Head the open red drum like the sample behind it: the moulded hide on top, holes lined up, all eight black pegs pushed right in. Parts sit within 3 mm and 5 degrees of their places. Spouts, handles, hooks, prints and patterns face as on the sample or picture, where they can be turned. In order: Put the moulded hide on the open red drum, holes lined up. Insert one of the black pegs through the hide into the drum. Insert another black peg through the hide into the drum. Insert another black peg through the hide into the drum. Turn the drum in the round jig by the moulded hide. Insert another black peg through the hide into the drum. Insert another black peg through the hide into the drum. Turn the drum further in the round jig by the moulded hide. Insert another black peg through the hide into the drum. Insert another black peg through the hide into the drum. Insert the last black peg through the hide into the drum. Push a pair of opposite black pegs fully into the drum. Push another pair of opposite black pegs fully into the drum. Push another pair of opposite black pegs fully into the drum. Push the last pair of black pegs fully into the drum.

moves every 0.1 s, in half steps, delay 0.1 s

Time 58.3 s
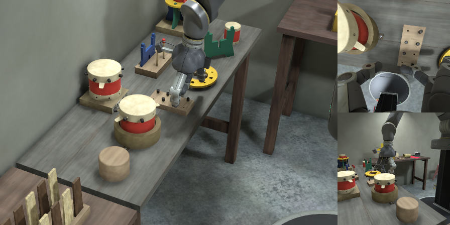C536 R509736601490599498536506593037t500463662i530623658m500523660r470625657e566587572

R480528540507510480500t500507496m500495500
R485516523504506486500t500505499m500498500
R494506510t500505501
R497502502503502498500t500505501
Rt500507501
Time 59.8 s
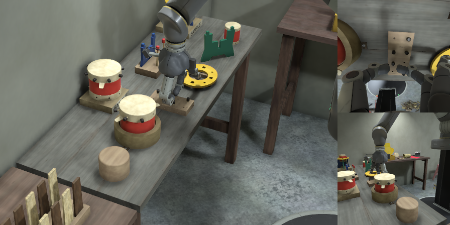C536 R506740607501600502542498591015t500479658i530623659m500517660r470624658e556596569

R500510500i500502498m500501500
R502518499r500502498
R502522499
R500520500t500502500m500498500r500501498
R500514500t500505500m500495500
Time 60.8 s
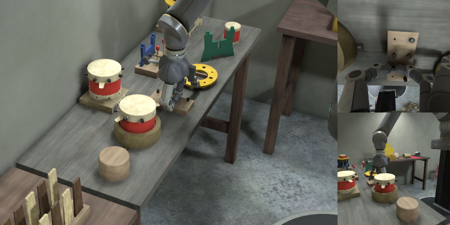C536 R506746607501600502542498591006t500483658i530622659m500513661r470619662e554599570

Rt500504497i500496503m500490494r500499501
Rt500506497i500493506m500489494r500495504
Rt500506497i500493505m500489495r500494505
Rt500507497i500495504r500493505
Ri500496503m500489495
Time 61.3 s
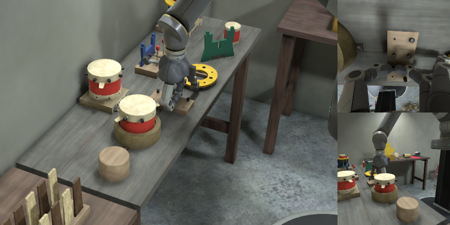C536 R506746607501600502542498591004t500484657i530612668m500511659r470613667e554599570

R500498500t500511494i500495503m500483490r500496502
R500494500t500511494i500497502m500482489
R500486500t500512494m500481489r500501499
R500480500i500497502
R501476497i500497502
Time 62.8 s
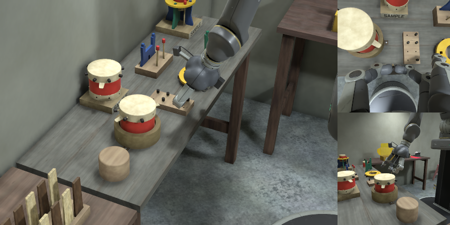C536 R511727585456585529548495587003t500485657i530605672m500512659r470603674e570575548

R495486449524504537500e459522419
R490490452523504540500e442544406
R484494458523502540500e431566399
R480498458526502540500e427584404
R473504462527504542500e424606410
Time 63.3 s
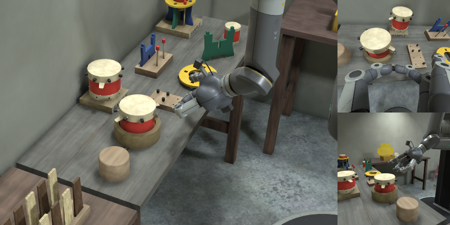C536 R509723572431556546553496585003t500485657i530605672m500512659r470603674e556587523

R468512466526504545500e425626409
R465516468525504543500
R463520473523504540500
R467520480519502533500
R475516489513502522500
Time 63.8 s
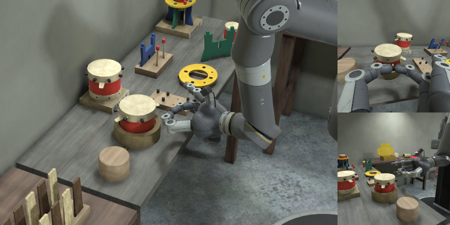C536 R500726564419517556556499583003t500485657i530605672m500512659r470603674e543619502

R485510495507502512500
R495506499503500505500
hold
hold
hold
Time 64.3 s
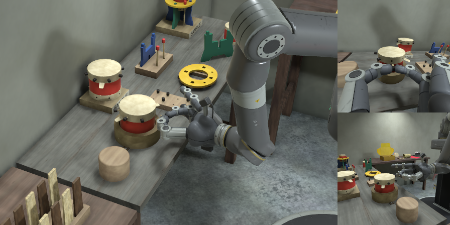C536 R498727564418511557557499582003t500485657i530605672m500512659r470603674e542625498

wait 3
R498500501500502500500
R494500501501504502500
R489502502501506502500
R486504504501506502500
R483504507500506500500
R482502508500504500500
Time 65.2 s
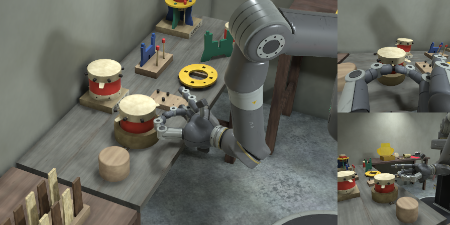C536 R496727564421510560560499580003t500485657i530605672m500512659r470603674e542625499

R485500509
R487502510
R491502508
R495500503
hold
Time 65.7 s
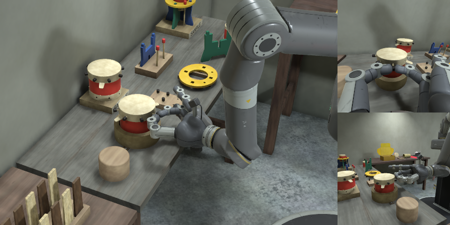C536 R492728566421509561561499579003t500485656i530605672m500512659r470603674e541625501

hold
hold
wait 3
R502500499
R505500497
R505500497
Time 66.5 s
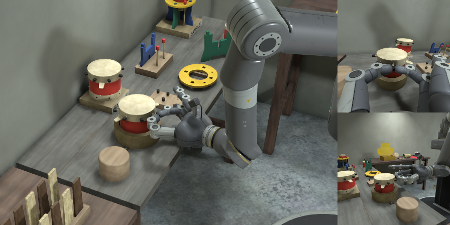C536 R493728566421510561561499579003t500485656i530605672m500512659r470603674e541625501

R505500497
hold
R502500499
hold
hold
Rm500480488
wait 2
R501500502
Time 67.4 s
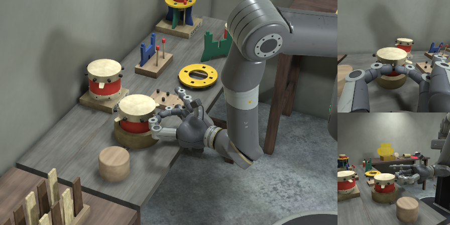C536 R493728565421510561561499579003t500485657i530605672m500512659r470603674e542625500

R501498502
R501498502
hold
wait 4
R497500502
R495500503
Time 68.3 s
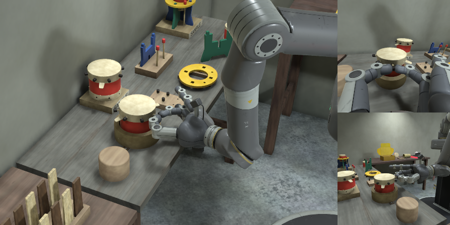C536 R493728566421509561561499579003t500485657i530605672m500512659r470603674e542625500

R494500506
R496500505
R497500502
R497500502
hold
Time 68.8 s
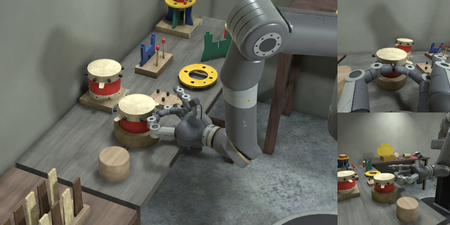C536 R492728567421509561561499579003t500485656i530605672m500512659r470603674e541625501

hold
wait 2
R500500500
R502500499
R503500498
R505500497
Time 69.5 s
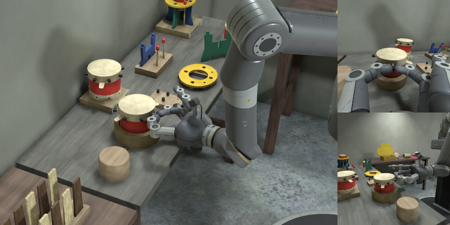C536 R492728566421509561561499579003t500485656i530605672m500512659r470603674e541625501

R505502497
R505502497
hold
hold
hold
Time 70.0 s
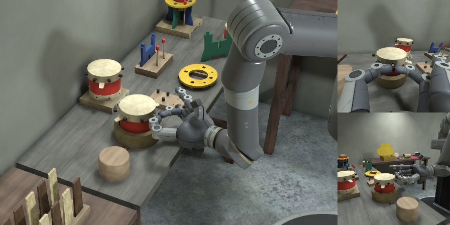C536 R493728566421510561561499579003t500485657i530605672m500512659r470603674e542625500

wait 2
R500498500
R500496500
R498496501
R497498502
R496500505
R496500505
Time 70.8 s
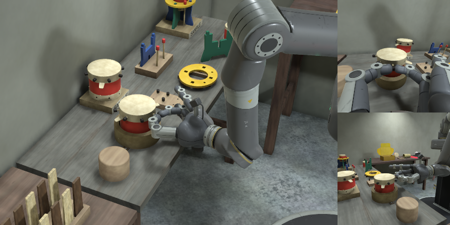C536 R493727566421510561561499579003t500485657i530605672m500512659r470603674e542625500

R495500503
R497500502
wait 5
R498500501
R500500500
R502500499
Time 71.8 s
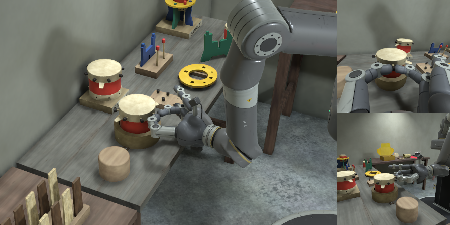C536 R493727566421510561561499579003t500485656i530605672m500512659r470602674e542625501

R503500498e499500503
R503500498e499500503
hold
R503500498
hold
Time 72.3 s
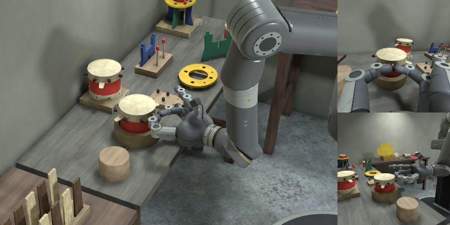C536 R493727566421510561561499579003t500485657i530605672m500512659r470602674e541625501

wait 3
R500500500
R498500501t500508496m500484490r500504497
Rt500503499m500494497r500502499
R500502500t500499500m500501500r500501500
Rt500498500m500502500
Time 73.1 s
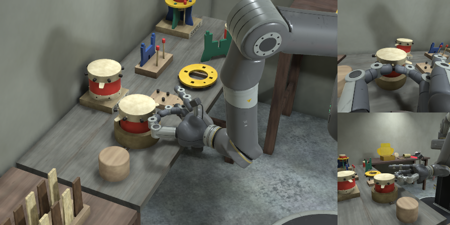C536 R493727566421510561561499579004t500484657i530605672m500512660r470602674e541625501

Rt500497500m500503500
Rt500496500m500503500
Rt500496500i500504498m500504500r500504498
Rt500498500i500507495r500508495
Ri500512491r500512492
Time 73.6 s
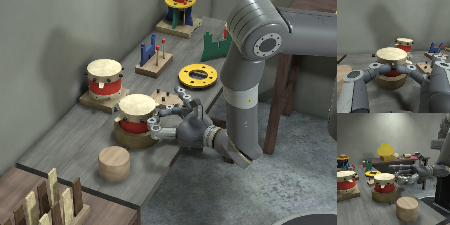C536 R493728566421510561561499579013t500480657i530607671m500517660r470605672e541625501

R503498498i500511492r500512491
R509498495t500500501r500507494
R515498491r500505496
R519496489501500497500i500505496r500505496
R522496487501500490500i500505496r500507495
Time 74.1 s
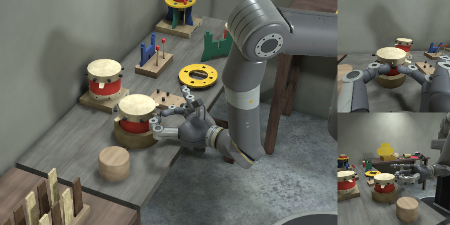C536 R495727565421510561561499579015t500480658i530617663m500518660r470613667e542625499

R526498489502500480500i500505496
R526500496500498465500i500505495r500505496
R524500502499494454500i500504496r500507494
R524502514495492445500
R522504522492488440500
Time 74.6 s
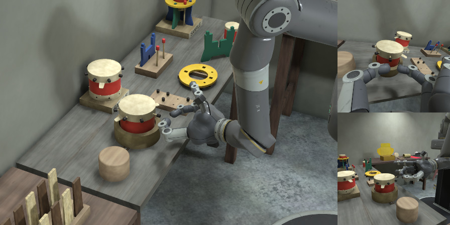C536 R503728564426532559556480581015t500480658i530623658m500518660r470622660e547605509

R519504528490486443500
R516506535487484447500
R510508541484482449500
R508508549483480452500e549440583
R505508555482478455500e541456585
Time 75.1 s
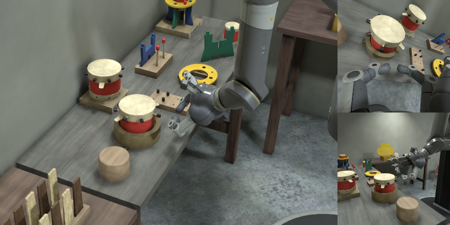C536 R507731573445570545529466589015t500480658i530625657m500518660r470624657e559584532

R502510562482476455500e534472585
R499512568482472457500
R494512576481468460500
R492514584481466460500
R490518592484464461500
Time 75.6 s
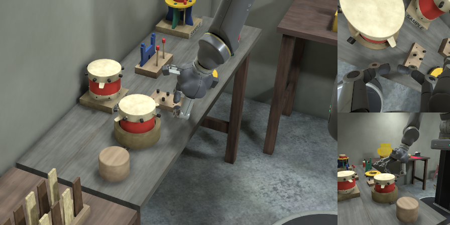C536 R506734591469593521490475596015t500480658i530625657m500518660r470624657e564582556

R488520598483460464500
R488518593485462467500
R486516587488464472500
R487512561492472482500
R493508539496482489500
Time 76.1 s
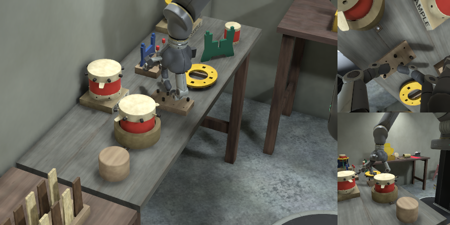C536 R502739615496600503452495587015t500480658i530625657m500518660r470624657e560597578

R497502518
R498500504500498500500
R498500501
R500500500
hold
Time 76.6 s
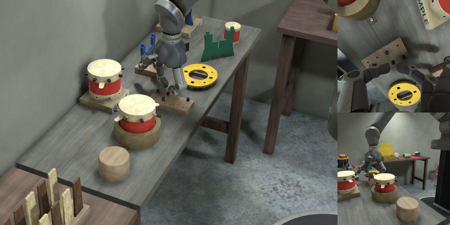C536 R502740619499600502447498585015t500480658i530625657m500518660r470624657e559600579

hold
hold
R500504500
R500508500
R499514498
R497518499
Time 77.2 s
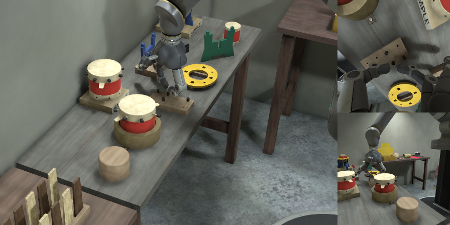C536 R502742619499600502447498585015t500480658i530625657m500518660r470624657e559601580

R497522499
R499522498t500504500m500496500
R499516498t500505500m500495500
R500510500t500505500m500495500
Rt500504500m500495500
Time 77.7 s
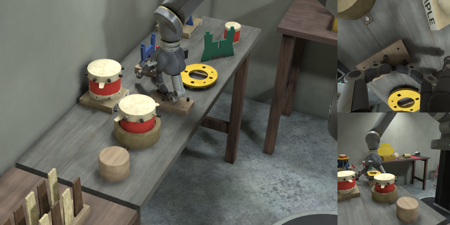C536 R501746619499600502447498585008t500483658i530625657m500514660r470624657e557604580

Rt500499500m500499500
Rt500501499i500497503m500495497r500499501
Rt500504497i500493506m500491494r500495504
Rt500506496i500493506m500488493r500491508
Ri500492506m500490494
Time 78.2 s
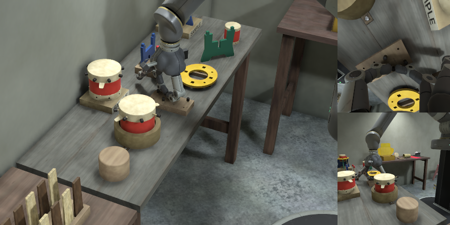C536 R501746619499600502447498585005t500484657i530620661m500512659r470620661e557604581

Rt500507497i500492506m500489495r500492506
Rt500504498i500492506m500493497r500492506
Rt500503499i500492505m500494498r500492506
R500498500t500504499i500492505m500493497r500492505
R500492500t500504498i500492505m500492496r500496503
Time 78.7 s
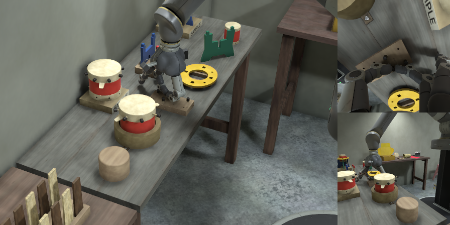C536 R501746619499600502447498585005t500484657i530608669m500512660r470609670e557604581

R500486500t500505498i500492505m500491496
R501480497i500492505r500498501
R501476497i500493503r500501500
R501474497502500503500i500496502
R505476488508504509500
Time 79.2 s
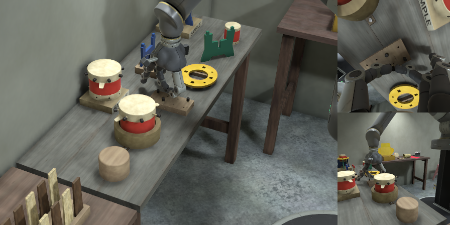C536 R501741618498600502447497585004t500484657i530597675m500512660r470604673e559600579

R511478475513508518500i500497501
R514478461519508528500t500506497i500497501m500490495
R517476458522508533500m500491495
R518476457521508536500m500490495
R516478456520506537500m500491496
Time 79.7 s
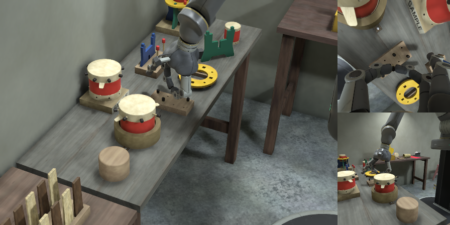C536 R505735609472594520458470586004t500484657i530595676m500512660r470607671e566584568

R514480457517504536500m500490495
R512482461514502536500t500507496m500488493
R510484462512498537500t500508496m500486492
R507484461511496538500t500510495m500483490
R506486459507494540500t500511494m500482489
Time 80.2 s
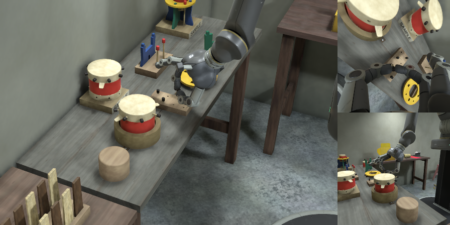C536 R508729598442576531474447581003t500485657i530595676m500511660r470607671e570581567

R504486460502492543500t500512493m500481488
R501488462495488543500
R497492464490486543500
R492496467483484542500
R488498472477484539500
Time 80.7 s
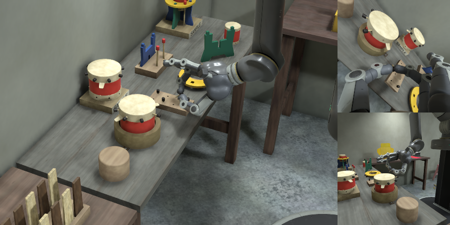C536 R508725587416550520487445583003t500485657i530595676m500511659r470607671e570593586

R484500477470484539500
R482504481462484539500
R480508486455486534500e529586580
R479510489451486531500e527586570
R479512492455490526500
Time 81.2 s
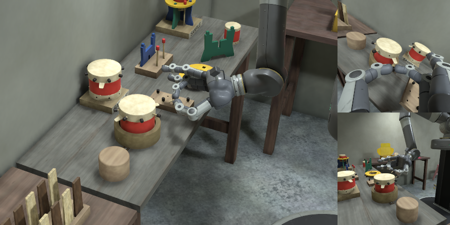C536 R503725581403523495489477597003t500485657i530595676m500511659r470607671e576613608

R482512497460492519500
R487510498470494513500
R493506500483498507500
Rt500510495m500482489r500501499
R498502501498500501500t500507497i500498501m500488493
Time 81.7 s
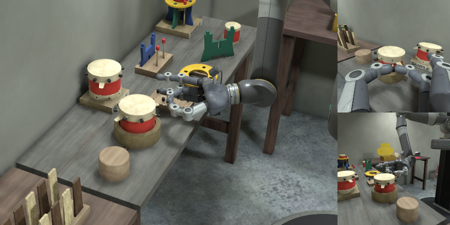C536 R500727580401511487487499599003t500485657i530595676m500511659r470606671e580625615

Rt500504498m500491495r500500499
Ri500499500
Rr500504497
Rm500491495
hold
hold
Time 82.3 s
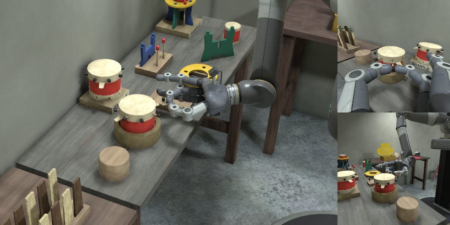C536 R500727580401511487487499599004t500484657i530593676m500512660r470601674e580625615

R497500499
R495500499
R490500499499500503500
R486500496500502504500
R482500497
R481500495499500503500
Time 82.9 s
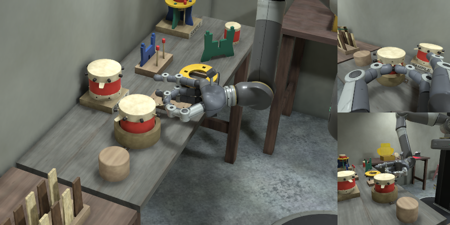C536 R497727579401509488488499599004t500484657i530593676m500512660r470601674e579627615

R481502495
R485502498
R490500499
R495500499
hold
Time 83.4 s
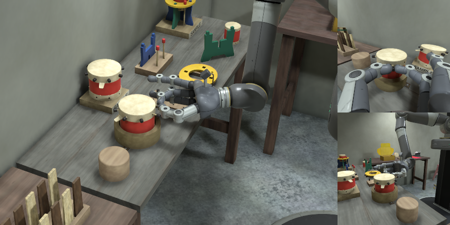C536 R494727578401508488488499599004t500484657i530593676m500512660r470601674e578629615

R497500499
hold
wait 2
R497500499
R496500498
R495500499
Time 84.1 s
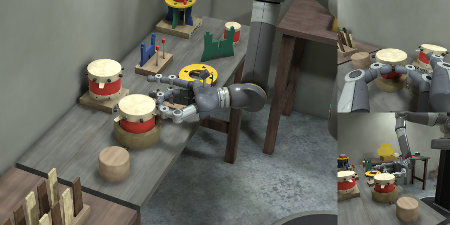C536 R493727578401508488488499599004t500484657i530593676m500512660r470601674e577629614

R495500499t500504498i500501500m500493496r500506497e491498493
Rt500501500m500498499r500502499
Rt500499500i500499500m500501500r500499500
Rt500497500i500499500m500502500r500497502
Rt500496500m500503500r500498501
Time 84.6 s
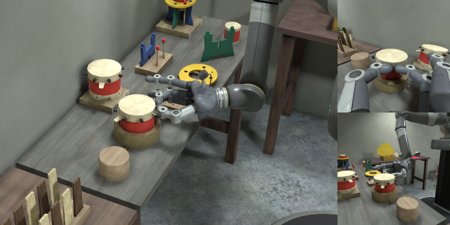C536 R492727578401508488488499599006t500484657i530593677m500513660r470602674e576628613

R500500500t500496500m500503500r500497502
Rt500496500i500506497m500504500r500503498
hold
Rt500499500i500505498
Rr500505497
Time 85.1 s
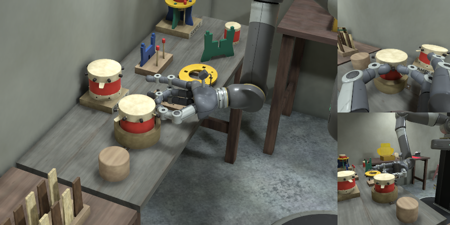C536 R492728578401508488488499599015t500479657i530597674m500518660r470601675e576628614

hold
R504498500
R510498501
R516498504t500501500i500511494r500509494
R521496504502502499500i500515491r500512492
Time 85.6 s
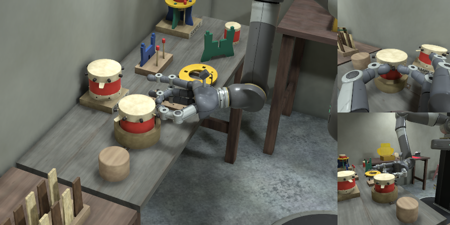C536 R494727578401508488488499599016t500479657i530599674m500518660r470605672e578628614

R525492499506502494500i500516490r500516488
R524486490512502488500t500500501i500514490r500511491
R521478476523502480500i500510492r500509493
R517472466533502469500i500508494r500506494
R514470461535502461500i500506496e480368412
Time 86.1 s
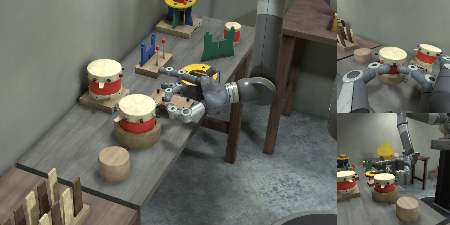C536 R500724575403521492489487598016t500479658i530620661m500518660r470621660e576611606

R510470462535500456500r500503497e501368407
R507472465532498456500t500493500i500501499m500508500e516374402
R505476469527496456500t500485500m500516500e519384387
R502478471525494455500t500481506i500502498m500523512e517394371
R496478477523492456500t500476516i500504496m500522516
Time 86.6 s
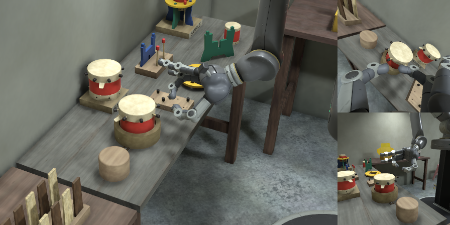C536 R503717566418558502477463590033t500472658i530621660m500528660r470625657e579579577

R491480485518490457500t500473516m500526515
R487484489515488459500t500471512m500527508
R483486494513484460500t500475505m500523503
R477488497511480459500
R474492504510478457500
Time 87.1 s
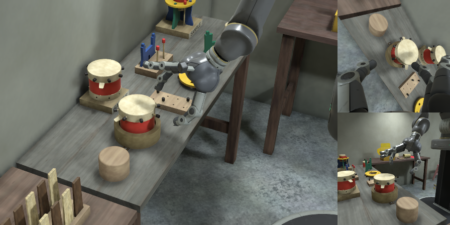C536 R501714563445583505451463579108t500434676i530622660m500566678r470625657e584568555

R468496509508472458500t500496500
R464498514508466458500
R457504525506460459500t500499500m500501500
R448508531504454460500e432554526
R445512537505450465500e430564530
